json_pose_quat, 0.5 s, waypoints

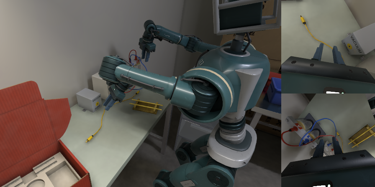R 551 -164 241, 18 -9 -98, -94 27 -20, 27. L 529 206 80, 30 56 -77, 88 -48 0, 31. Base. Camera -79 718 671, 50 -67 -54, -79 -61 3
{"right": {"position": [0.551, -0.164, 0.241], "rotation": [0.043, -0.595, 0.797, -0.090], "gripper": 0.027}, "left": {"position": [0.529, 0.206, 0.080], "rotation": [0.172, -0.810, -0.481, -0.290], "gripper": 0.031}, "base": [0.000, 0.000, 0.000]}

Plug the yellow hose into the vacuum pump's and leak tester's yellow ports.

{"right": {"position": [0.529, -0.086, 0.120], "rotation": [-0.164, -0.696, 0.666, -0.214]}, "left": {"position": [0.488, 0.318, 0.073], "rotation": [0.245, -0.654, -0.678, -0.230]}}
